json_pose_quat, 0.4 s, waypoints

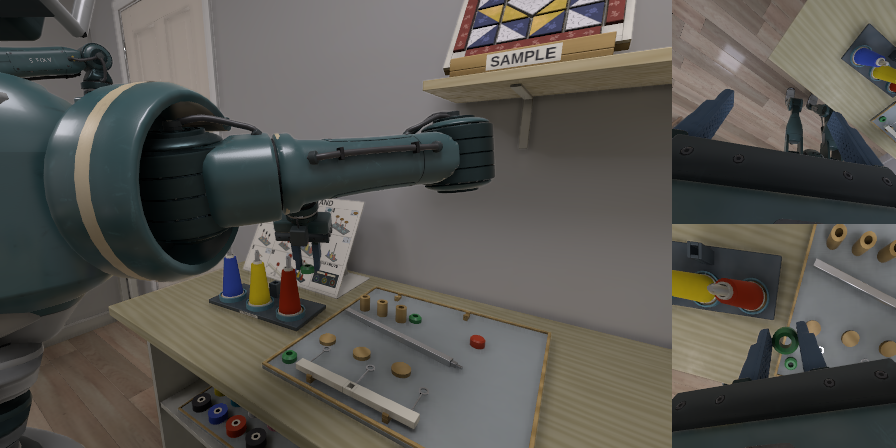R 428 -233 976, 31 2 -95, 4 -100 0, 29. L 494 308 1231, 0 0 -100, 0 -100 0, 110. Base. Camera -224 -430 1217, 96 20 -22, 20 -98 -1
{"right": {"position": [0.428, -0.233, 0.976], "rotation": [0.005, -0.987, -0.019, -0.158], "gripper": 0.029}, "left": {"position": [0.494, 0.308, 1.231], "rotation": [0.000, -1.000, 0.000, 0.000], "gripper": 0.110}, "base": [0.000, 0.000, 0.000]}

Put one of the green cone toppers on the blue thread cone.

{"right": {"position": [0.482, -0.093, 1.006], "rotation": [0.009, -0.987, -0.018, -0.160], "gripper": 0.001}}
